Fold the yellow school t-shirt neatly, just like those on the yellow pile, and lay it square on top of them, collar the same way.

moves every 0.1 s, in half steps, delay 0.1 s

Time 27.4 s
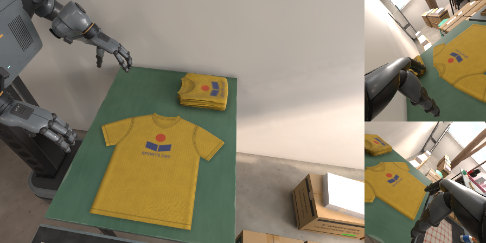C551 R408631343499600501599501488096t517487622i529606624m506607625r482607621e308607307 L429646439500600501401500513096t517513622i529394623m506393625r482393621e386653512

hold
R501500502
R501500506506502499500
R502500512513506499500
R504500520523508501500
R508500530534512499500
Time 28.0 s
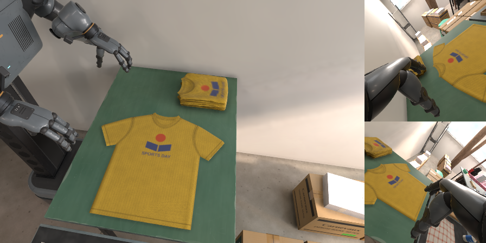C551 R408631345500600505599501486096t517487622i529606624m506607625r482607621e308608307 L429646439500600501401500513096t517513622i529394623m506393625r482393621e386653512

R508498539543518499500e499512503
R511492544553522500500e499512503
R513486548564526504500e497516504
R516478550572530506500e503522505
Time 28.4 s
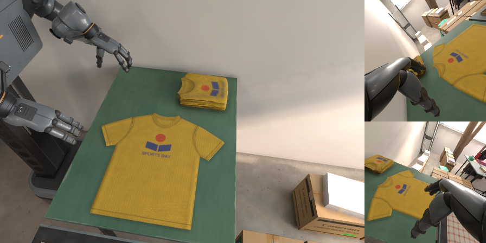C551 R410631354501594535597508475096t517487622i529606623m506607625r482607621e308610307 L429646439500600501401500513096t517513622i529394623m506393625r482393621e386653512

R520470548579532511500e503528505
R524462544588536515500e501528506
R528452535594540521500e501528506
R533446523602544528500e505532509
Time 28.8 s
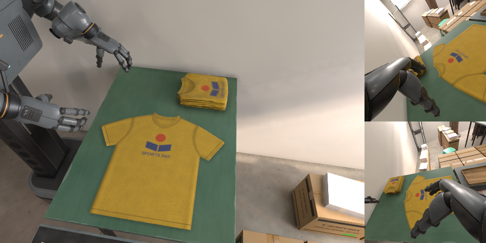C551 R414623366509559580587535464096t517487622i529606623m506607625r482607621e308615308 L429646439500600501401500513096t517513622i529394623m506393625r482393621e386653512

R541442507611544535500e505534509
R547444490617544543500e506536510
R554450470623544549500e509540513
R560458451628542553500e509538513
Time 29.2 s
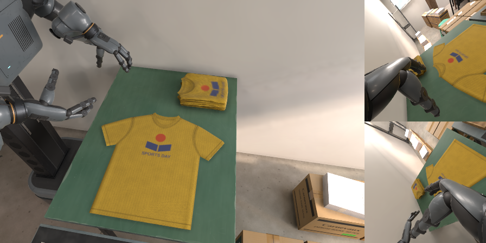C551 R424608368533491594561578486096t517487622i529606623m506607625r482607621e310622309 L429646439500600501401500513096t517513622i529394623m506393625r482393621e386653512

R564474430633540559500e509538513
R569494414639538560500e510540515
R571520401644536562500e512542518
R572548394648536565500
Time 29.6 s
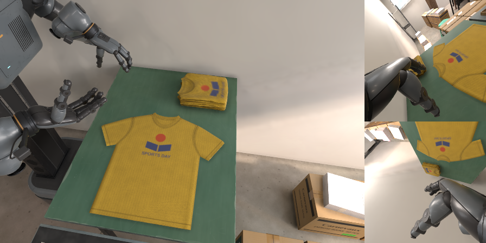C551 R439601353572444541529578556096t517487622i529606623m506607625r482607621e312630312 L429646439500600501401500513096t517513622i529394623m506393625r482393621e386653512

R567580394652536564500
R559612401651538563500
R548636417649540564500
R533648440637542561500
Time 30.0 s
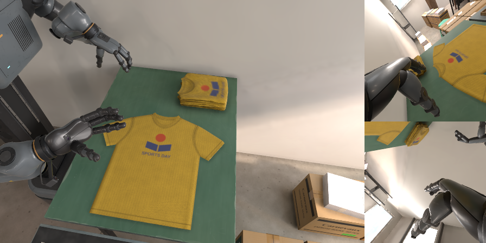C551 R455619328594484469531498595096t517487622i529606623m506607625r482607621e316639317 L429646439500600501401500513096t517513622i529394623m506393625r482393621e386653512

R518650463619542558500
R503642480604540556500
R492626493588538552500e518522515
R481610499571538550500
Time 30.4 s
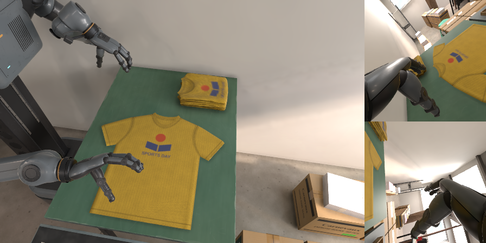C551 R459653318572559463569448551096t517487622i529606623m506607625r482607621e320645320 L429646439500600501401500513096t517513622i529394623m506393625r482393621e386653512

R474594503556534547500
R468578504543528545500e515508506
R465562503534524541500e514506504
R467548502525520537500e513504502
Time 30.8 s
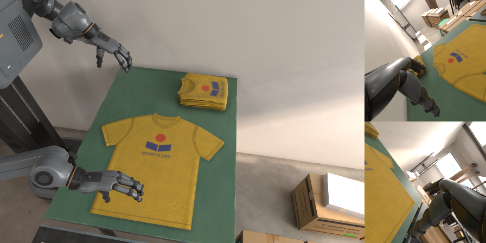C551 R453676319537591483593464509096t517487622i529606623m506607625r482607621e324649323 L429646439500600501401500513096t517513622i529394623m506393625r482393621e386653512

R467538502520518532500e510502501
R469530501515514528500e509502500
R473520501513510523500e507502501
R478514501508508518500
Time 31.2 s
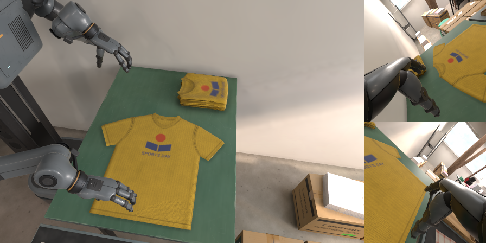C551 R444685320512599495599488492096t517487622i529606623m506607625r482607621e326650324 L429646439500600501401500513096t517513622i529394623m506393625r482393621e386653512

R483510503506506515500
R489506501503504510500
R496502500503502505500
R497500499501500502500
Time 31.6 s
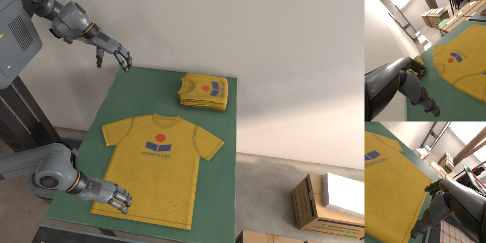C551 R440687321501600500599499488096t517487622i529606623m506607625r482607621e327649323 L429646439500600501401500513096t517513622i529394623m506393625r482393621e386653512

hold
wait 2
L502502499
L510508494498500501500e496506493
L528524485496498500500e489516483
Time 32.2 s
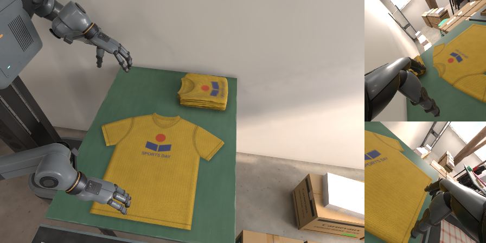C551 R440687321500600500599500487096t517487622i529606623m506607625r482607621e327649323 L429646439500600501401500513096t517513622i529394623m506393625r482393621e386653512

L547542474494496501500e479526470
L563564465494496501500e471534459
L568582462495496498500e462538452
L566598463e455538447
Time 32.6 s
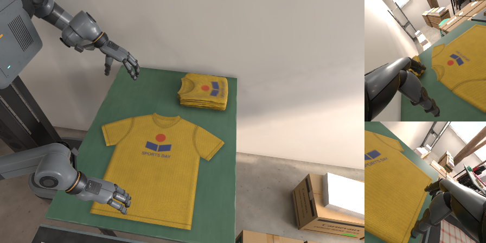C551 R440687321500600500599500487096t517487622i529606623m506607625r482607621e327649323 L438655434499600497401499511096t517513622i529394623m506393625r482393621e383658506

L559604467e454534446
L545604470503500498500e455528447
L529594475505502497500e459522454
L516574480505504497500e467516466
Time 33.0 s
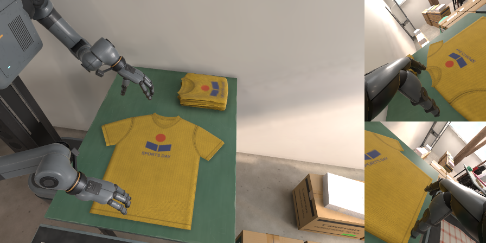C551 R440687321500600500599500487096t517487622i529606623m506607625r482607621e327649323 L451676427499600498401499511096t517513622i529394623m506393625r482393621e374665494

L508548489e478510480
L503520494e488504491
hold
hold
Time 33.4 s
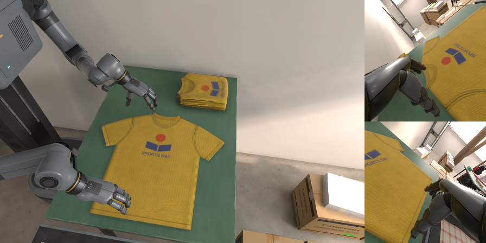C551 R440687321500600500599500487096t517487622i529606623m506607625r482607621e327649323 L453687424500600500401500513096t517513622i529394623m506393625r482393621e369667489

R501504502t500501501i500499501m500498500r500498500 L498502501t500499500i500501500m500502500r500502500e504500507
R500506500t500507502i499493501m500493500r501493500 L500506500t500493502i499507501m500507500r501507500e509498513
R498510501t500511502i499489501m500488500r501488500 L500510500t500489502i499511501m500512500r501512500e511496517
R498514501t500514501i499486501m500488500r501488500 L501514497t500486501i499514501m500512500r501512500e509494516
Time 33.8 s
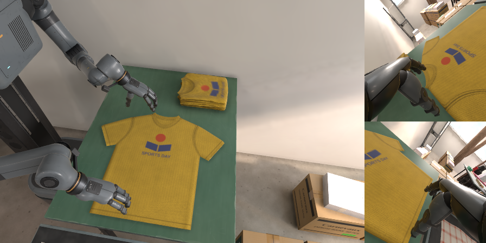C551 R440688321500600500599500487096t517489622i529603624m506605625r482604621e327650323 L453688423500600500401500513096t517511622i529397624m506395625r482396621e370667490

R498518501t500513500i499488500m500488500r501488500 L501516497t500487500i499513500m500512500r501512500
R498520501t500510500i499489500m500488500r501488500 L501520497t500490500i499511500m500512500r501512500
R498522501t500504500i500496500m500495500r500495500 L501522497t500496500i500504500m500505500r500505500
R497524502t500505500i500496500m500495500r500495500 L501524497t500495500i500503500m500505500r500505500
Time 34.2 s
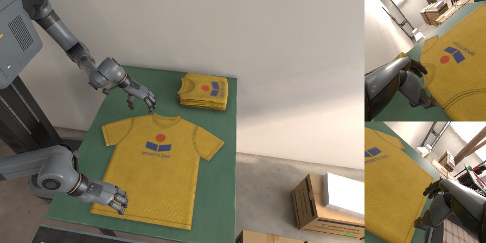C551 R440692321500600500599500487067t517505624i527587625m506589625r484589621e326650324 L453692423500600500401500512067t517495624i527413625m506411625r484411621e371666492

R497524502t500505500i500499500m500501500 L501524497t500495500m500499500
R498524501t500515499i499493500m500497500 L500524496t500485499i499507500m500503500
R498522501t499500500i500499500m500499500 L500522496t499500500i500501500m500501500
R498522501t500509499i500493499m500495499 L499522498t500491499i500506499m500505499
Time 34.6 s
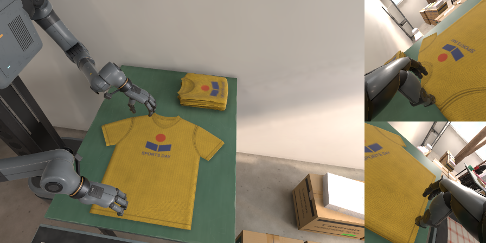C551 R439696321500600500599500487059t517510624i527584625m506586625r484584621e326652326 L453696422500600500401500512059t517490624i527416625m506414625r484416621e370667492

R498518501t500494500i500502500m500499500 L499520498t500506500i500498500m500501500
R498516501 L499516498i500498500
R500512500 L501510497
R500506500 L502506499
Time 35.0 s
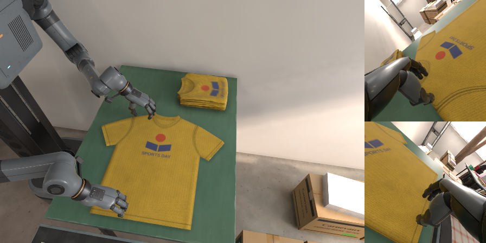C551 R439701321500600500599500487053t517513624i527582625m506583624r484584621e325653327 L453701422500600500401500513053t517487623i527418625m506417624r484416621e369667492

R500502500
hold
L498500501
hold
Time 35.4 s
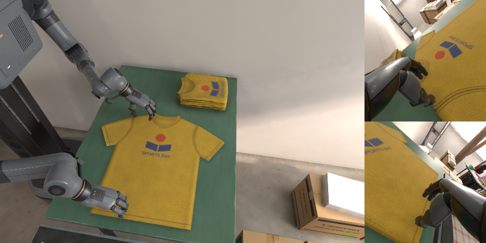C551 R439702321500600500599500487056t517510624i527583625m506584625r484584621e325653327 L453702422500600500401500513056t517490623i527417625m506416625r484416621e369667491

L500502500
R500504500 L500504500
R500508500 L500508500
R501512502 L500512500
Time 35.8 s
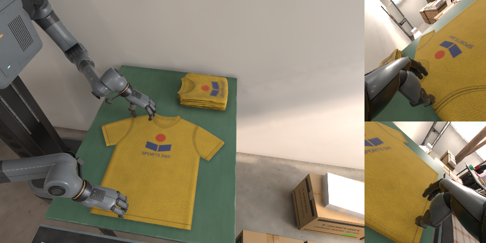C551 R439703321500600500599500487056t517510624i527583625m506584625r484584621e325653327 L453702422500600500401500513056t517490623i527417625m506416625r484416621e369667492

R501514502 L500514500
R500512500 L500512500
R500508500 L500510500
R498506501
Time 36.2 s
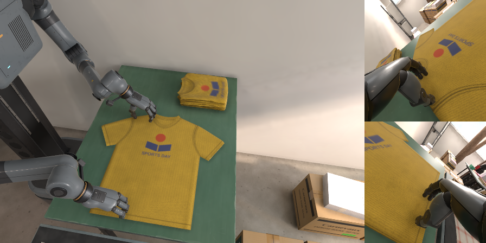C551 R439705321500600500599500487056t517510624i527583625m506584625r484584621e325654328 L453705422500600500401500513056t517490623i527417625m506416625r484416621e368667492

hold
hold
hold
R500502500 L500504500
R500506500 L500506500
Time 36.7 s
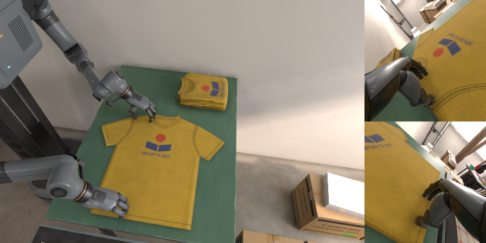C551 R439706322500600500599500487056t517510624i527583625m506584625r484584621e325654328 L453706422500600500401500513056t517490623i527417625m506416625r484416621e368667492

L500506500
R500502500
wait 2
R500502500 L500502500
R500506500 L500504500
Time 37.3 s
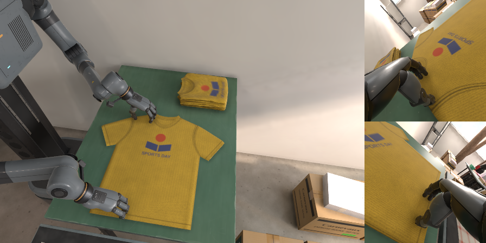C551 R439707321500600500599500487056t517510624i527583625m506584625r484584621e325654328 L453707422500600500401500513056t517490623i527417625m506416625r484416621e368667491

L500504500
hold
Ri500501500
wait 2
L500504500
R500506500 L500506500
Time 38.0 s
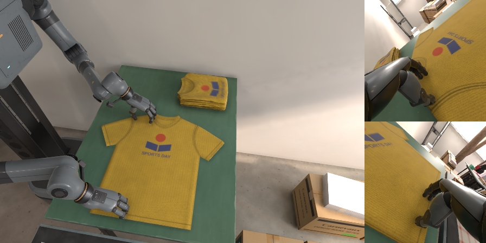C551 R439707321500600500599500487057t517510623i527583625m506584624r484584621e325654329 L453707422500600500401500513057t517490623i527417625m506416625r484416621e368667491

hold
hold
Rt500505500i500496500m500495500r500495500 Lt500495500i500505500m500505500r500505500
hold
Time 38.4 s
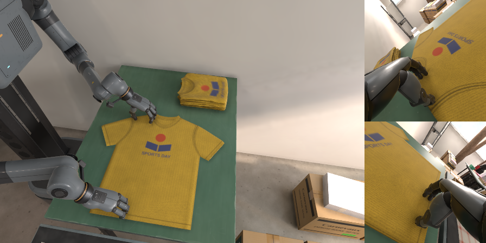C551 R439707321500600500599500487057t517510623i527583625m506584624r484584621e326654329 L453707422501600500401501513057t517490623i527417625m506416624r484416621e368667491

Ri500495500m500495500r500495500 Lt500495500m500505500r500505500
Rt500505500i500495500m500495500r500495500 Lt500495500i500505500m500505500r500505500
Ri500495500m500495500r500495500 Li500505500m500505500r500505500
Rt500504500i500495500m500495500r500495500 Lt500496500i500505500m500505500r500505500
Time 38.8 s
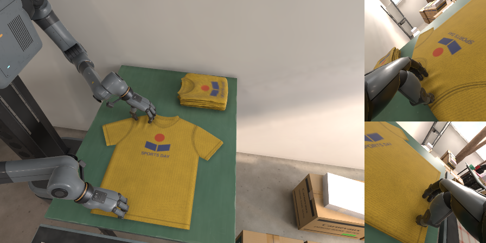C551 R439707322500600500599500487049t517513623i526579625m506579625r485578621e326654329 L453707422500600500401500513048t517486624i526422625m506421624r485422621e368667491

Rt500504500i499494500m500495500r500495500 Lt500496500i500505500m500505500r500505500
Rt500505500i499494500m500495500r500495500 Lt500496500i500505500m500505500r500505500
Ri499494500m500495500r500495500 Lt500496500i500505500m500505500r500505500
Rt500505500i499494500m500495500r500495500 Lt500495500i500505500m500505500r500505500
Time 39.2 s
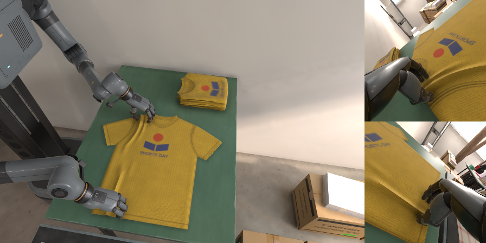C551 R439707322500600500599500487039t517517624i526572625m506572625r485571621e326654329 L453707421500600500401500513037t517482624i526428625m506428624r485429621e368667491

Rt500505500i499494500m500495500r500495500 Lt500495500i500505500m500505500r500505500
Rt500505500i499494500m500495500r500495500 Lt500495500i500505500m500505500r500505500
Rt500505500i499493500m500495500r500495500 Lt500495500i500505500m500505500r500505500
Rt500506500i499493500m500495500r500495500 Lt500495500i499505500m500505500r500505500
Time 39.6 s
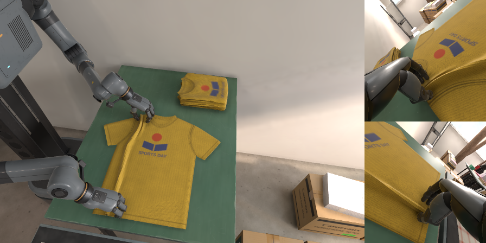C551 R439707322500600500599500487028t516521624i525566625m506566625r486565621e326654329 L453707421500600500401500513028t517478624i525433625m506434624r486435621e368667491

Rt500506500i499493499m500495500r500495500 Lt500494500i499506500m500505500r500505500
Rt500506500i499492499m500495500r500494500 Lt500494500i499506500m500505500r500505500
Rt500506500i499493500m500495500r500494500 Lt500494500i499506500m500505500r500505500
Rt500507500m500495500r501494500 L501506502t500494500i499506500m500505500r500506500
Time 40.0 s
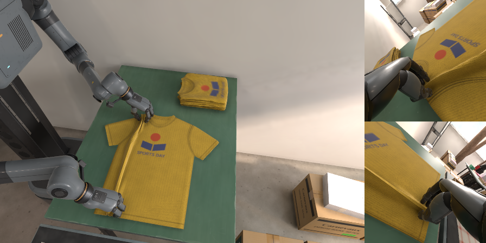C551 R439707322500600500599500487016t516526624i524558625m506560625r486559621e326654329 L453707421500600500401500513016t517472624i525440625m506439625r486441621e368667491

Rt501507500i499494500m500495500r501494500 Lt500494500i499506500m500505500r500506500
Rt501507500i499492499m500495500r501494500 Lt500493499i499507499m500505500r501506500
Rt500508499m500495500r501494500 Lt500493499i499508499m500505500r501506500
Rt500508499m500494499 Lt500493500i499507499m500505500r500505500
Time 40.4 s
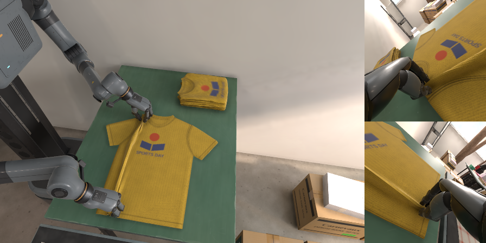C551 R439707322500600500599500487006t517531625i524552625m506555625r487551621e326654329 L453707421500600499401500513005t517467624i524446625m506445625r487448621e368667491

Rt500503499m500494500 Lt500498500m500506500
Rt501511497i500495498m500497498 Lt500498499i500505498m500506499
Rt503527490i499485494m500493496 Lt501487496i499508497m500504498
Rt505541480i498478489m500489493 Lt503470489i499516493m500507495
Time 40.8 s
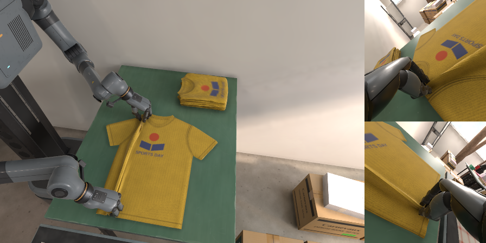C551 R439707322500600500599500487002t517532624i524551625m506552625r487548621e326654329 L453707421500600500401501513003t517468625i524449625m506449626r487452621e368667491

Rt506544477i498474487m500487493 Lt505457479i498524488m500511493
Lt506454475i498527486m500513492
hold
Rt507545476i498475487m500486493
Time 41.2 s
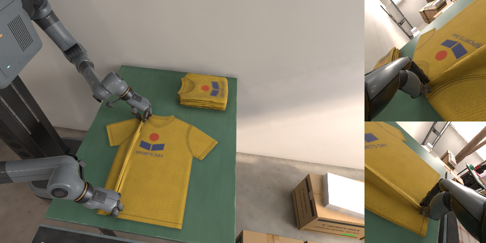C551 R439707322500600500599500487000t517534624i524549624m506552625r487548621e326654329 L453707421500600500401500513000t517465624i524448625m506448625r487452621e368667491

hold
Ri498475486m500485492
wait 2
R501496497 L501496502
R501484497 L502484503
